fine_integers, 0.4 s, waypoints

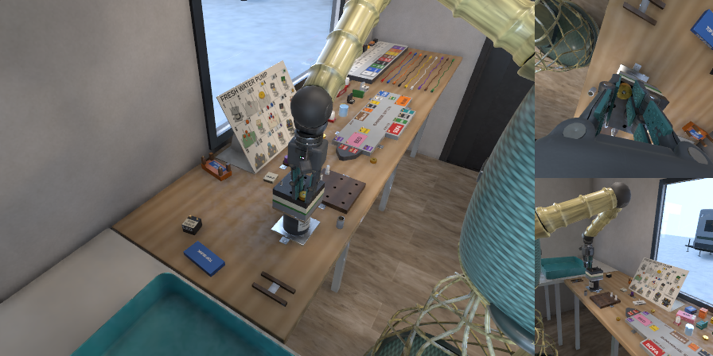R 530 128 194, 0 0 -100, 97 24 0, 22. Base. Camera 193 676 744, 50 -60 -63, -77 -64 0
52963,12780,19439,-19384,-24710,26,2184,0,0,0

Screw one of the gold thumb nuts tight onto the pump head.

52981,12759,19423,-25946,-17664,7,1188,-1,0,-2
